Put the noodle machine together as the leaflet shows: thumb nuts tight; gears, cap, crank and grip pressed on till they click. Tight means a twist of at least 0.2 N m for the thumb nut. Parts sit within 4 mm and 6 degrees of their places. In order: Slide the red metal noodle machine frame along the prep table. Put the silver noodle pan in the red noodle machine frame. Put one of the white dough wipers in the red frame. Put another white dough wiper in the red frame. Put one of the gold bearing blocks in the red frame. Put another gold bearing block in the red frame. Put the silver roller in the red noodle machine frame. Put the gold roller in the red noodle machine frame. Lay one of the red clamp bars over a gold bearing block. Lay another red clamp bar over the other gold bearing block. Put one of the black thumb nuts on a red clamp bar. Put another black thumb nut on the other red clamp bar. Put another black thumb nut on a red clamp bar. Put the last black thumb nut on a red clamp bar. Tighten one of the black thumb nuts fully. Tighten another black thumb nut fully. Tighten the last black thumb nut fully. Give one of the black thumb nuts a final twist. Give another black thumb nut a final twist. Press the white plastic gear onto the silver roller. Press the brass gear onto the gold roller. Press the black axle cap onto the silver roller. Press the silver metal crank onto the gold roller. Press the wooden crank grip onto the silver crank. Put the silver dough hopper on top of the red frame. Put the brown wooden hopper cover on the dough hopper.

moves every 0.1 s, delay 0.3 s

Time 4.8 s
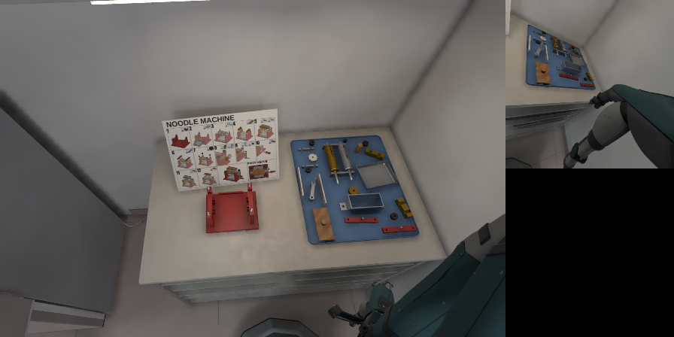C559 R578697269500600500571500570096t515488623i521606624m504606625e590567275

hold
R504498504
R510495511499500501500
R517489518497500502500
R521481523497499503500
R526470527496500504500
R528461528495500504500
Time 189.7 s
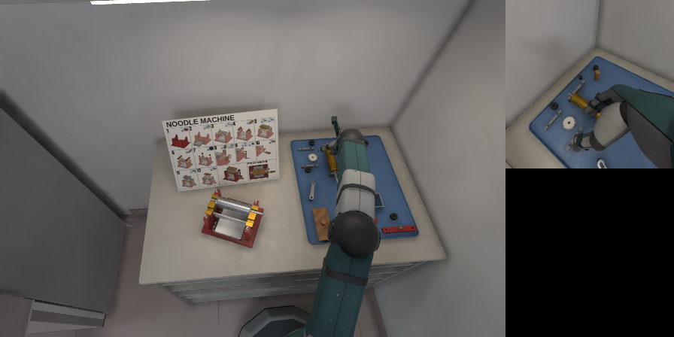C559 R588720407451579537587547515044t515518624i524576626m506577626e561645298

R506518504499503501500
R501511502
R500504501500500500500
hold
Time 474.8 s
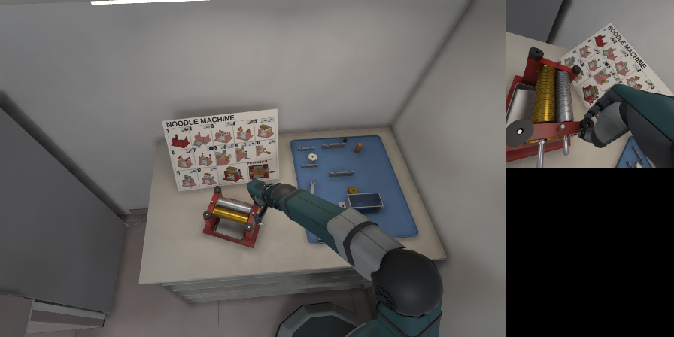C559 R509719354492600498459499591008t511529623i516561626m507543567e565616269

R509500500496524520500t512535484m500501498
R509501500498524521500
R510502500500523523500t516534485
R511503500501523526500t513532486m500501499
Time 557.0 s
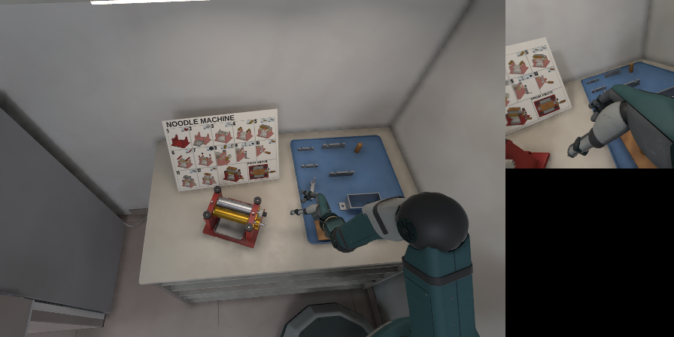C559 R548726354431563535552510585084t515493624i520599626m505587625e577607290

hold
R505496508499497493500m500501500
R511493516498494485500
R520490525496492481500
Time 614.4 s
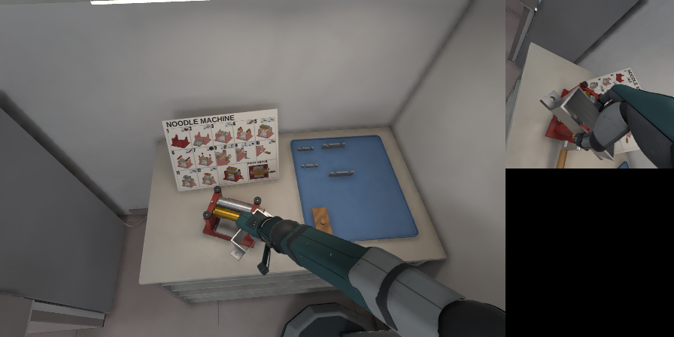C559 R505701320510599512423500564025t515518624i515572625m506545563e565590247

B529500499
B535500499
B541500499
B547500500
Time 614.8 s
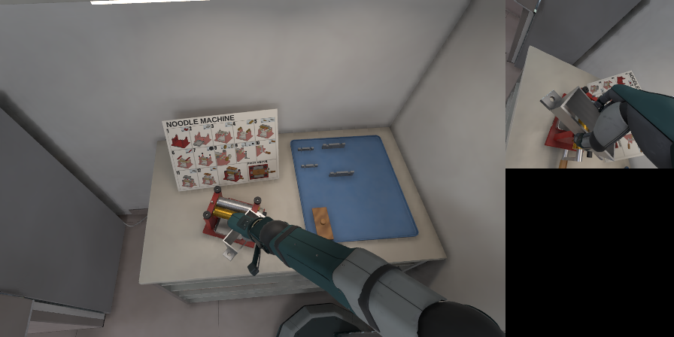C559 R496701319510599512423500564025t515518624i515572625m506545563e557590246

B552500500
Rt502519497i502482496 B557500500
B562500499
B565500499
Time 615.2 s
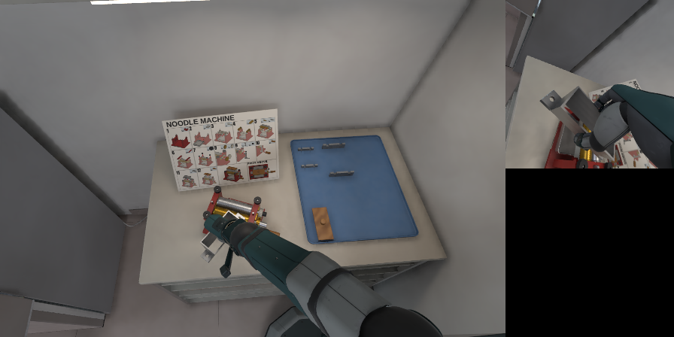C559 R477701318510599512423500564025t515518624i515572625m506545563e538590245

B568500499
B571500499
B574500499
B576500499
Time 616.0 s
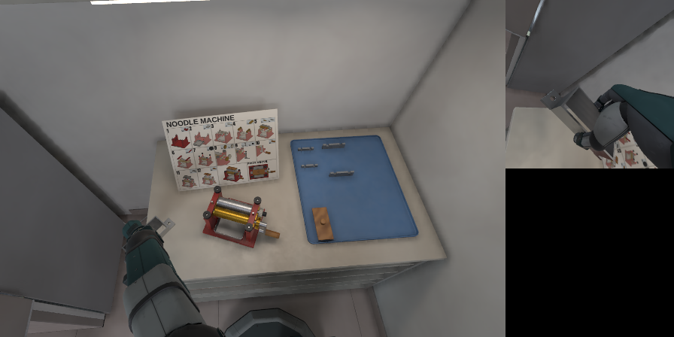C559 R416701315510599512423500564025t516519624i515573625m506545563e480590242

B575500500
B572500500
B569500499
B566500499
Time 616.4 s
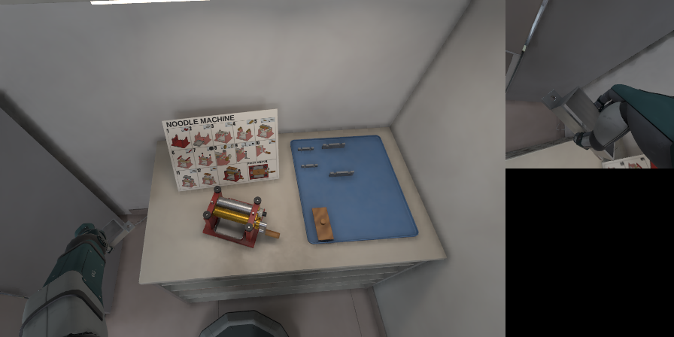C559 R388701314510599512423500564025t516519624i515573625m506545563e448590240

B563500499
B559500500
B555500499
B549500499
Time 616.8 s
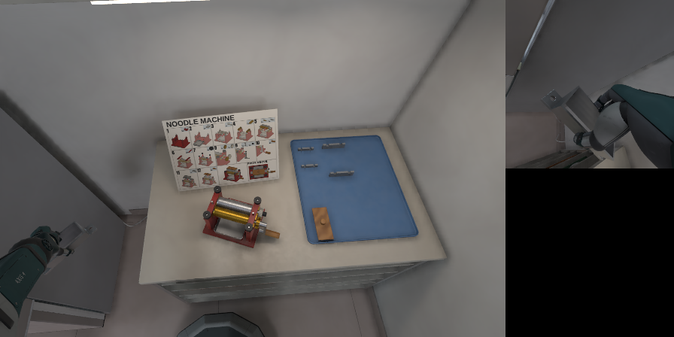C559 R360701312510599512424500564025t516519624i515573625m506545563e421590239

B543500499
B538500500
B532500500
B525500500
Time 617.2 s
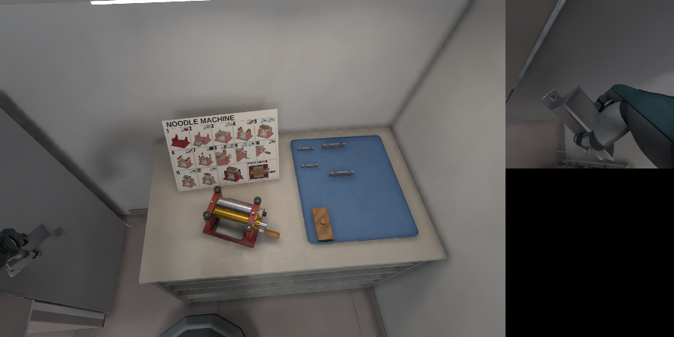C559 R340701311510599512424500565025t516519624i515573625m506545563e400590238

B518500500
B512500500
hold
B501500496
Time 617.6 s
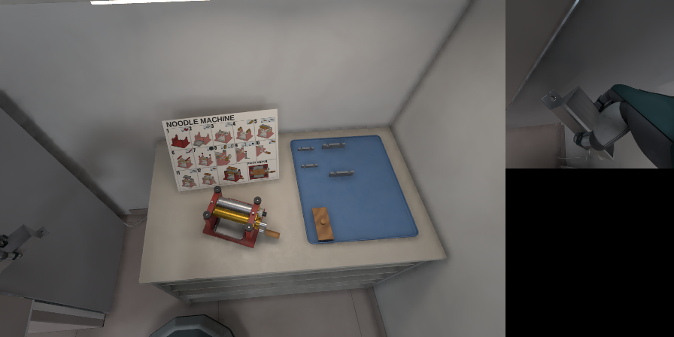C559 R329701311510599512424500565025t516519624i515573625m506545563e389590237

B500500488
B500500478
B500500468
B500500459
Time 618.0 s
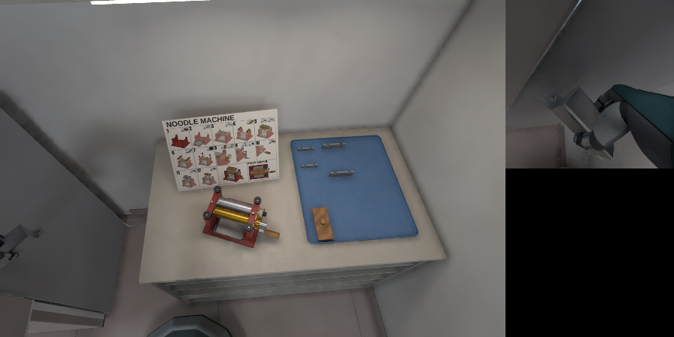C559 R329701312510599511425500566025t516519624i515573625m506545563e388590237

R501499500 B500500450
B500500443
R501500501 B500500436
B500500430
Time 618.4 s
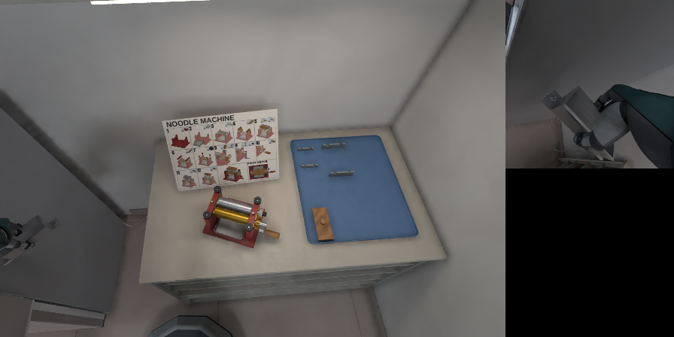C559 R341701322512599510432500574025t516519624i515573625m506545563e391590241

B500500424
B500500420
R501499500 B500500418
B500500416
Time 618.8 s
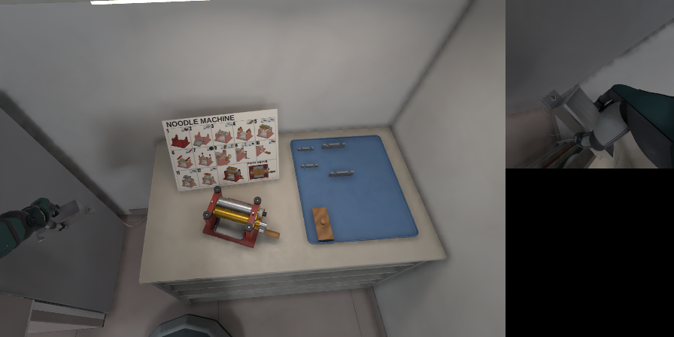C559 R369701338514599507451500587025t516519624i515573625m506545563e398590247

B500500415
B500500415
B500500417
B500500420
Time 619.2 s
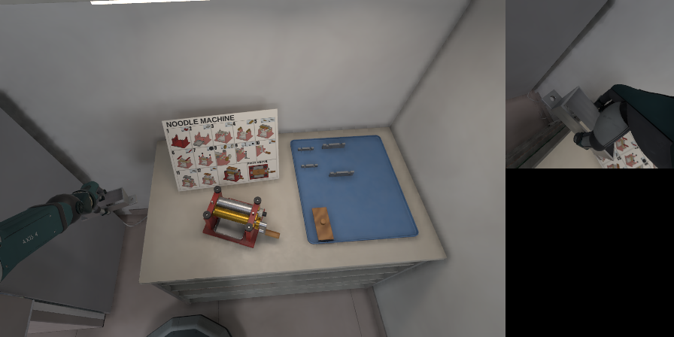C559 R397701347515599504471500596025t516519624i515573625m506545563e408590253

B500500424
B500500429
B500500435
B500500442
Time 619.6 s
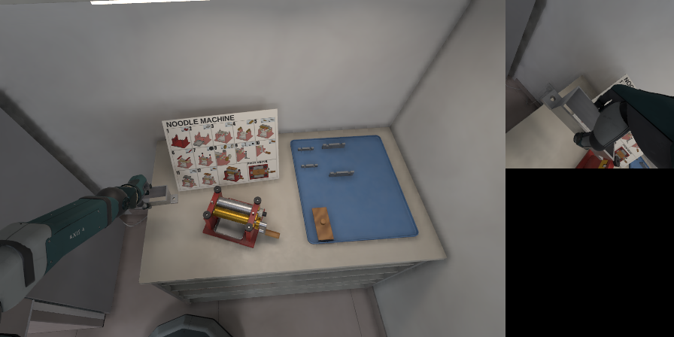C559 R430701350516599501494500600025t516519624i515573625m506545563e418590255

R499499500 B500500450
B500500458
B500500467
B500500476
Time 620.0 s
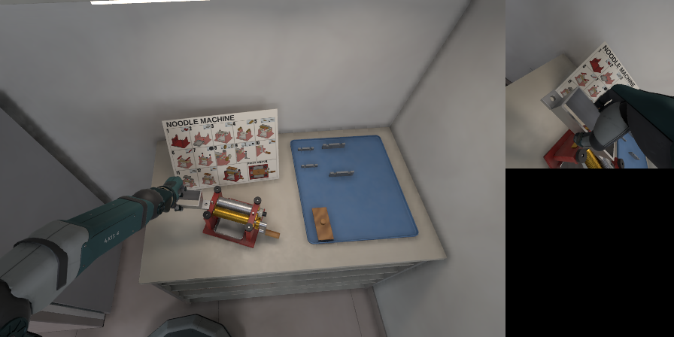C559 R454701347515599498511500599025t516519624i515573625m506545563e426590255

B500500486
R499500500
hold
hold
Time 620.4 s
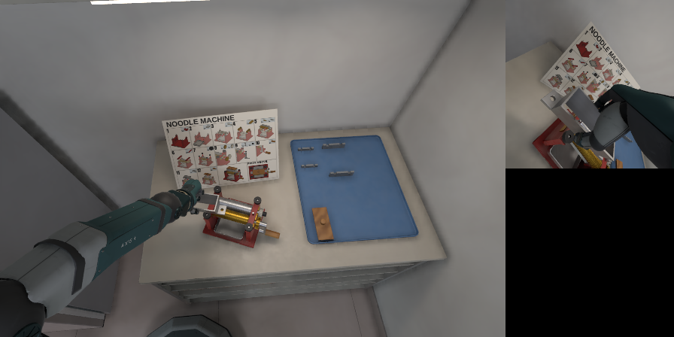C559 R464701344515599497518500598025t516519624i515573625m506545563e429590255

hold
R510498502500502500500 B500500500
R522497505500504500500
R535497507500506500500
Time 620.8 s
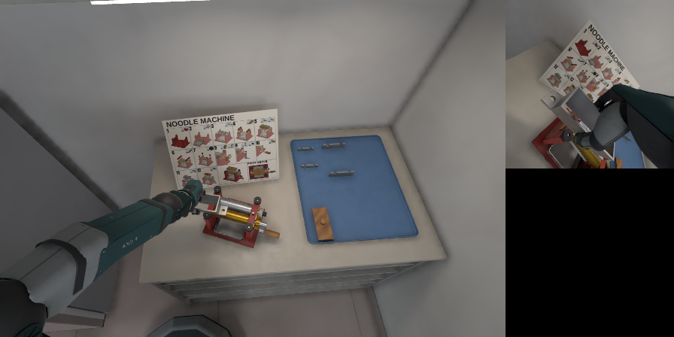C559 R464701344515599497518500598025t516519624i515573625m506545563e429590255

R543498508500507499500
R545502506500507499500
R540508504500506499500
R527514502
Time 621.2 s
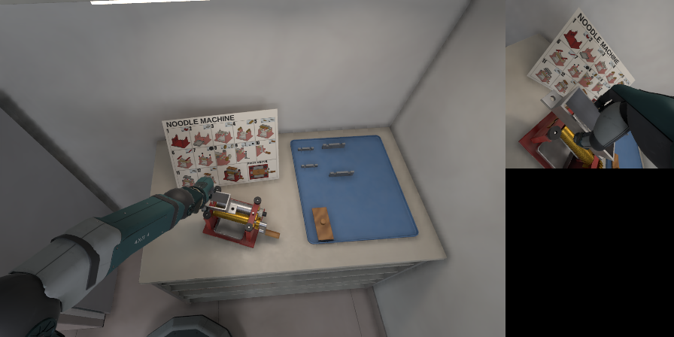C559 R479701347515599495527500596025t516519624i515573625m506545563e434593258

R513516500t500518496
R504511499500501500500
hold
hold
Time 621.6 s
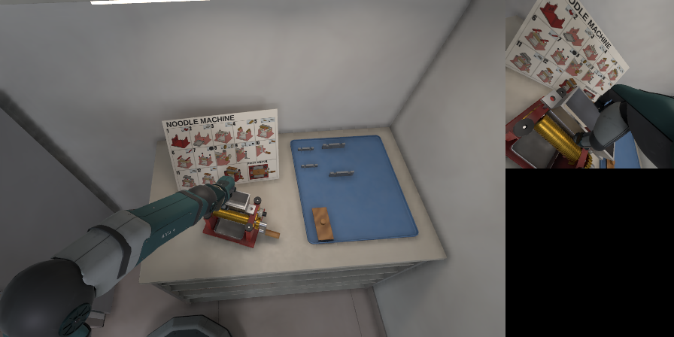C559 R488706348515599494531501595025t515519624i515573625m506545563e440597263

hold
R501503500501499499500
R501507500501499498500
R501506500
hold
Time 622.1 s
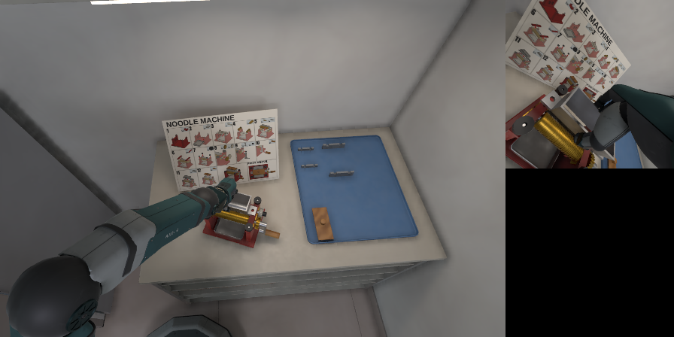C559 R488707348515599495532500595025t515519624i515573625m506545563e441598264

hold
hold
R500504500
R499508500501501500500
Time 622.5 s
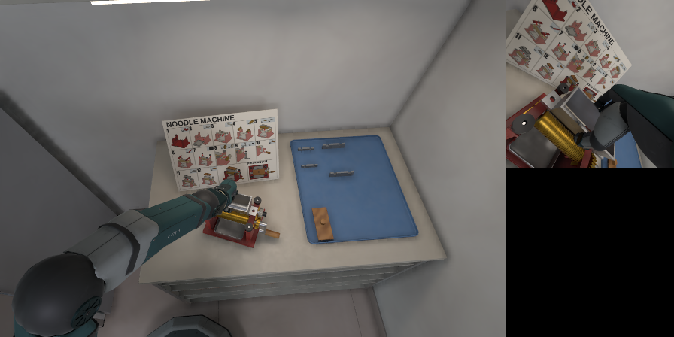C559 R489709348516599495531499595025t515519624i515573625m506545563e441598265

R499510500
R500510500
R500511500
R500510500
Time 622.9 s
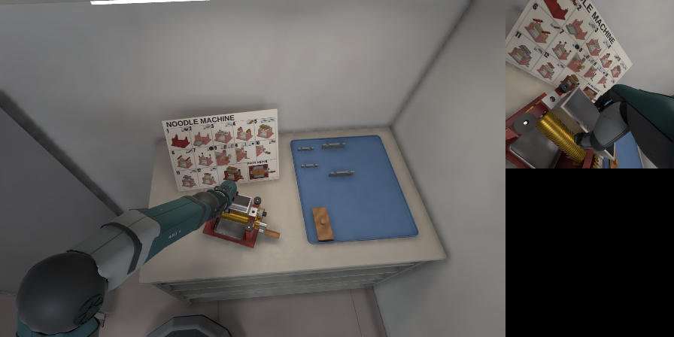C559 R488712348516599496531498595025t515519624i515573625m506545563e442599266

hold
R500502500
hold
R500501500500500500500
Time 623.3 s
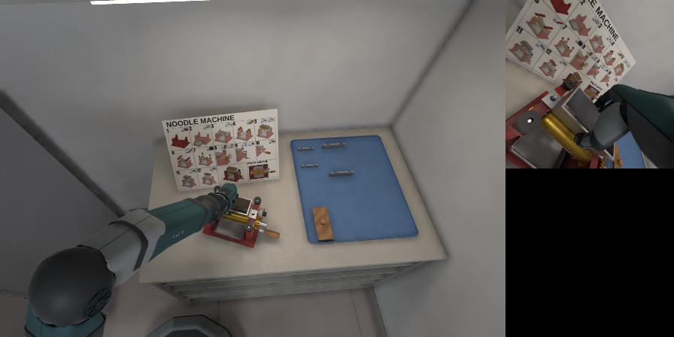C559 R489715348516599496532498595025t515519624i515573625m506545563e443601268

Rt501513497i501486497
Rt500505499i500495499
Rt500499500i500501500
Rt500497500i500503500
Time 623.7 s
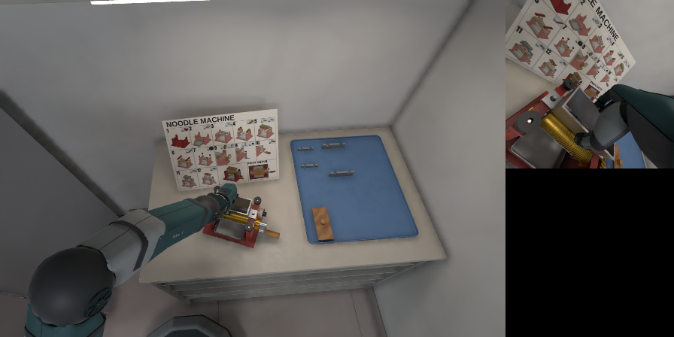C559 R489715348516599497532498595025t515519624i515573625m506545563e443601268

R500501500t500495500i500505500
Rt500484500i500517500m500499505
Rt500487500i500515500m500499507
Ri500510500
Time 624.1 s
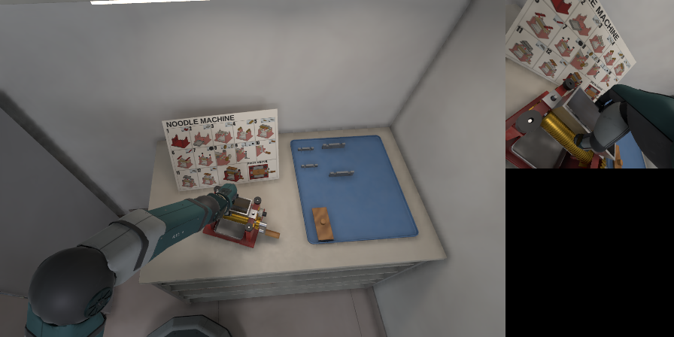C559 R489716348516599496532498595030t515516624i515576625m506545563e443601268

Ri500502500m500500506
Rm500500505
R500498500
R500492500
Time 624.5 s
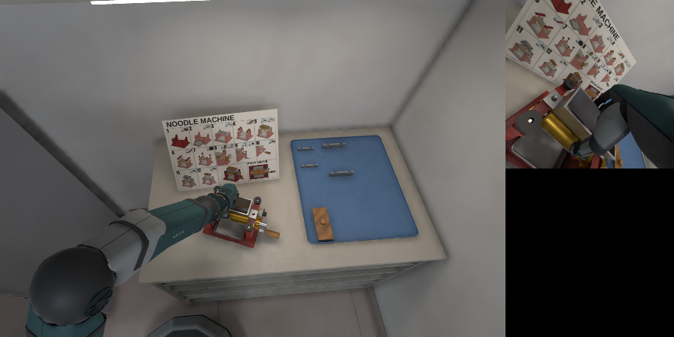C559 R489716348516599496532498595049t515503624i515591625m506544572e443601268

R500484500
R500477500
R500475500
R500484500
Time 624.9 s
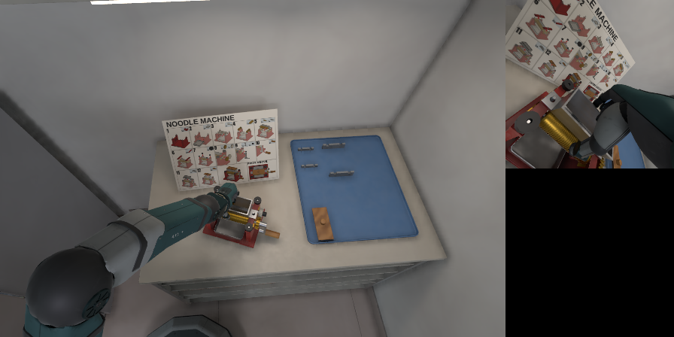C559 R489712348516599496532498595049t515503624i515590625m506544574e442600266

R500494500
hold
R500500500
R501499500500501500500t500508501i500494500
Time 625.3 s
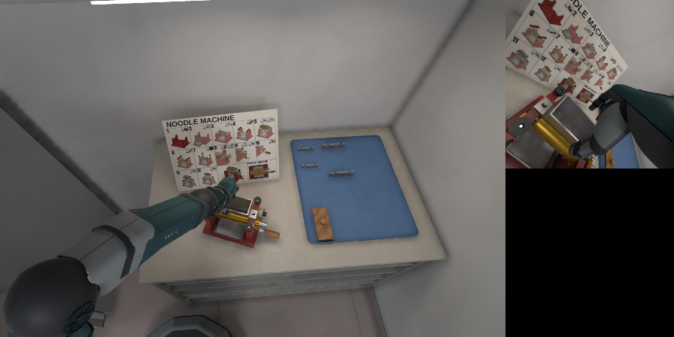C559 R489706348516599497532498595049t515503624i515590625m506544574e440597263

R506493500502504502500t500514501i500488500
R514487501503509504500i500488500
R526486502505513506500t500510500i500488500
R538488503506517506500t500508500i500495500
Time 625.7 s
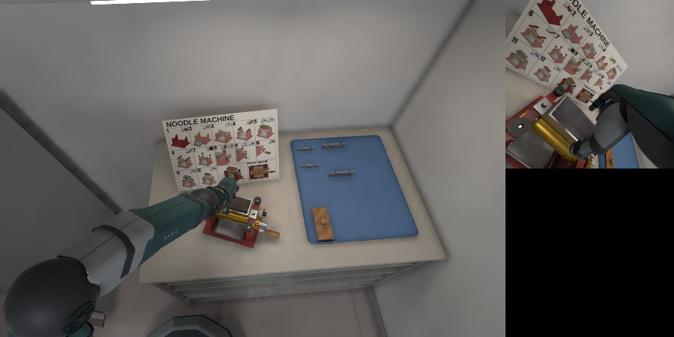C559 R490704348514599497535497594036t515512625i515582625m506544574e440597263

R549492503507520507500t500507500i500495500
R559496501507522508500t500502500i500496500
R567500498508523508500i500497500
R570505495509524507500t501507498i501491498m500500499
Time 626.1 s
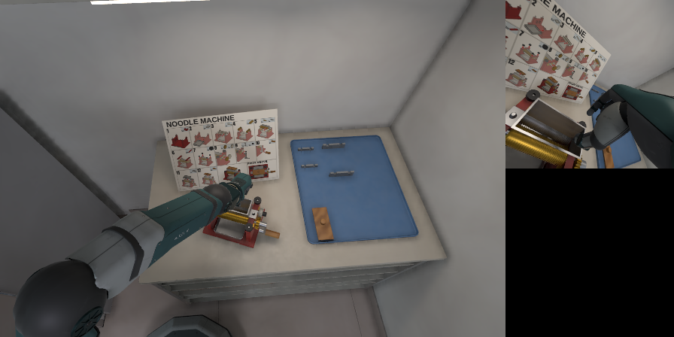C559 R503700350506600503555495583024t515520625i515575625m506544574e445599263

R571510491510524507500t501505499i501496499m501500500
R570514488510523506500t501511498i501491498m500500498
R569519485510522506500t500497501i499503501m500500501
R566524483510522506500i499504501
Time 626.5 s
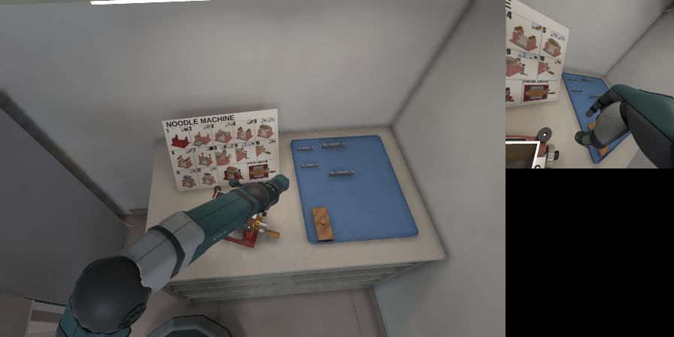C559 R531701349496599514580494559015t515525624i516567624m506544573e458608266

R562531482510520505500
R556536483509519504500
R544540485508516503500
R533542488507512503500
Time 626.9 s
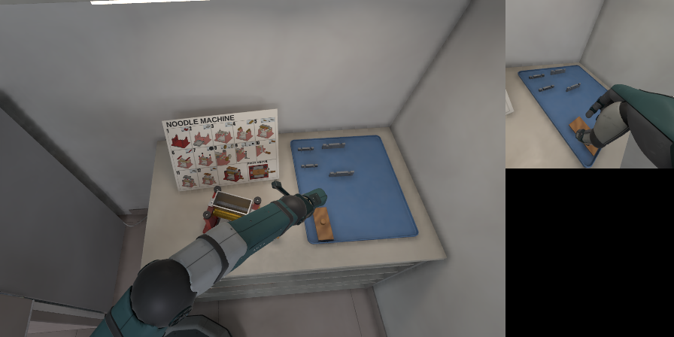C559 R557711344494596529595497531018t515524625i515570625m506544574e472623267

R521540492506509502500
R512536496504506501500
R506528499503503500500
R502521501
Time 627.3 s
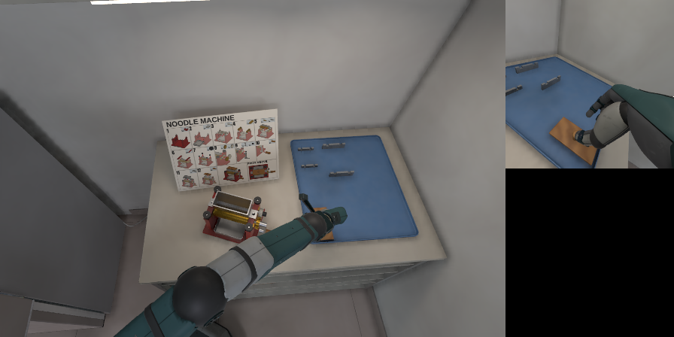C559 R572729340495592540599500512019t515523625i515570625m506544574e482639268

R501511501
hold
hold
hold
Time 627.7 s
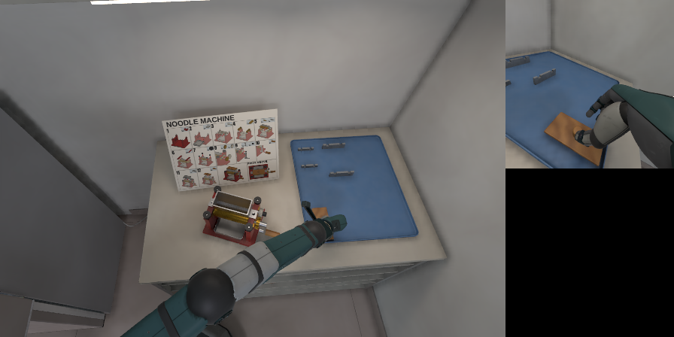C559 R573736341496591541600500510019t515523625i515570625m506544574e484646269

R498510502
R497519504501500500500
R498523505
R500517504
R500511501
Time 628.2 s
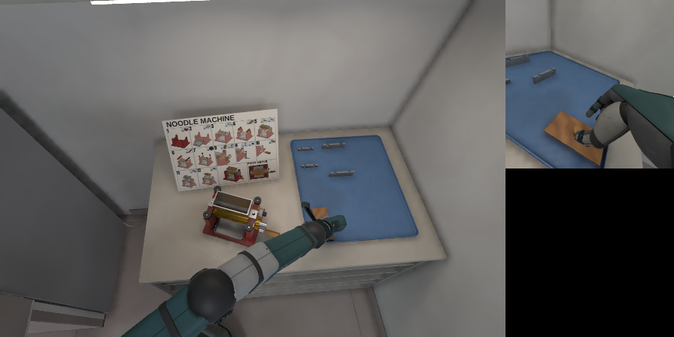C559 R573739341496591542599500510019t515523625i515570625m506544574e484649270

hold
hold
hold
hold
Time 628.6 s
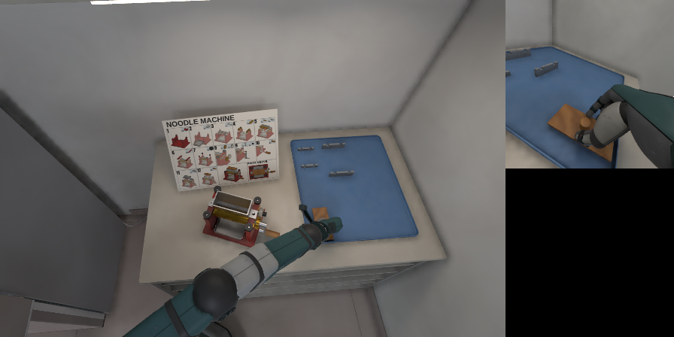C559 R573745342496591542600500510019t515523625i515570625m506544574e485653271

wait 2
R500501500t499507499i500496500
hold
Ri500496500
Rt500504500i500496500
Ri500498500
Rt500503500i500501500
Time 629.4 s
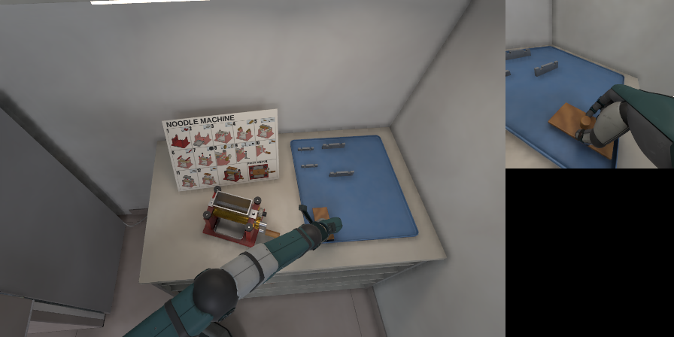C559 R573745342496591542600500510012t516528624i515567625m506544574e485653271

Rt500503500
Rt499504500
hold
Rt499504500
Rt499504500
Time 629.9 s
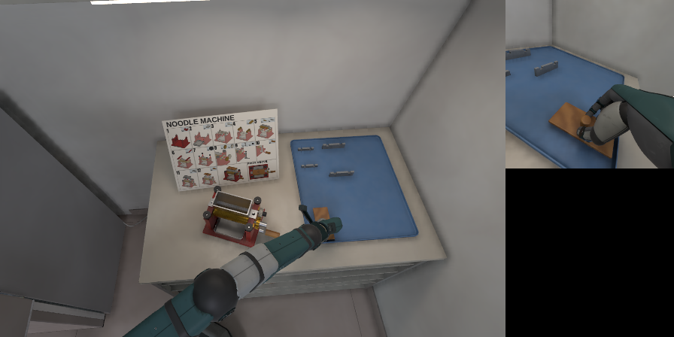C559 R573745342496591542600500510009t516531624i515567625m506544574e485653271

Rt499504500
Rt499500500
Rt500505498i501493498m500500499
R500501500t500511496i501487497m500500497
